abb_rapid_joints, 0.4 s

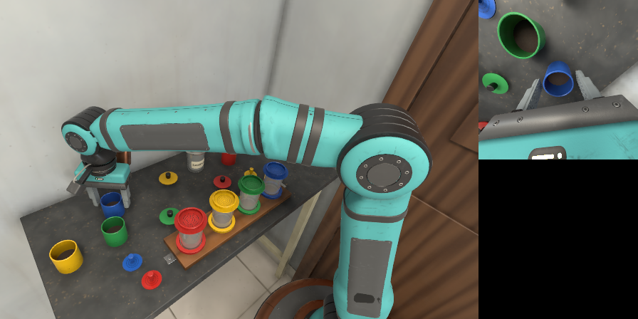R joints -44 12 95 0 73 74, 573 488 46, 0 0 -100, 50 87 0, 67. Camera 32 492 613, 62 -46 -63, -51 -85 12
MoveAbsJ [-43.6,12.0,95.2,0.0,72.8,73.6], vmax, fine, tool0;
g_MoveTo 66.7;

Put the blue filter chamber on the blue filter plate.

MoveAbsJ [-43.6,12.1,95.5,0.0,72.3,73.7], vmax, fine, tool0;
